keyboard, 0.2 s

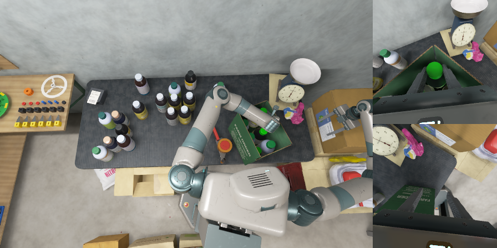R 798 1123 363, -17 98 -6, 35 0 -94, 80. L 481 1217 501, 17 77 61, 96 0 -27, 49. Base. Camera 2279, -2 95 32, 100 2 0

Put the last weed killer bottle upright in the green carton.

L> f43 x10
